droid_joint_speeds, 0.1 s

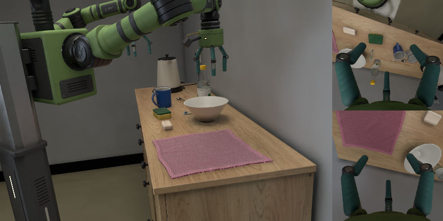R joints -1 110 7 104 110 -91 11, 377 -448 1039, 0 0 -100, -7 100 0, 93. L joints 114 9 -93 73 -67 98 -115, 487 -7 1090, 0 0 -100, 0 100 0, 102. Torso joints 691. Camera -516 -938 1197, 76 60 -27, 60 -80 -8

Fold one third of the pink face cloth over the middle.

[1.40, 0.29, -1.67, 0.42, 0.10, 0.37, -0.74, 0.12, 0.00, 0.02, 0.00, 0.00, 0.00, 0.01, -0.01, 0.00, -0.004]
